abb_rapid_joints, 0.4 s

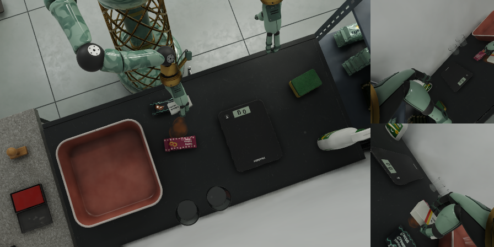R joints 96 -4 61 89 49 71 -77, 444 40 107, 13 -11 -99, 99 9 12, 32, tips 12 17 104, 17 62 105, 3 62 106. L joints 154 80 59 114 92 84 -147, 373 304 329, 0 0 -100, -100 0 0, 81, tips 13 10 103, 18 -89 104, 3 -89 105. Torso joints 773. Camera 646 -22 1248, -12 5 -99, 33 95 1
T_ROB_R: MoveAbsJ [95.6,-3.6,61.4,89.1,49.2,71.4,-77.2], vmax, fine, tool0;
T_ROB_R: g_MoveTo 32.3;
T_ROB_R: Set_thumb [12.4,17.2,104.5];
T_ROB_R: Set_index [17.4,61.8,105.3];
T_ROB_R: Set_middle [3.2,62.4,105.5];
T_ROB_L: MoveAbsJ [154.1,79.6,59.1,113.8,92.3,84.2,-147.3], vmax, fine, tool0;
T_ROB_L: g_MoveTo 80.6;
T_ROB_L: Set_thumb [12.7,10.3,103.3];
T_ROB_L: Set_index [17.8,-89.0,104.3];
T_ROB_L: Set_middle [3.5,-89.5,105.3];
Set_torso [772.5];

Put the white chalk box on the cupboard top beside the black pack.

T_ROB_R: MoveAbsJ [82.0,-18.4,60.9,70.6,43.9,71.9,-77.8], vmax, fine, tool0;
T_ROB_R: g_MoveTo 17.4;
T_ROB_R: Set_thumb [12.9,24.3,103.2];
T_ROB_R: Set_index [18.0,57.7,105.2];
T_ROB_R: Set_middle [3.3,59.7,105.0];
T_ROB_L: MoveAbsJ [154.3,78.8,59.3,113.3,92.9,84.4,-147.1], vmax, fine, tool0;
Set_torso [769.2];
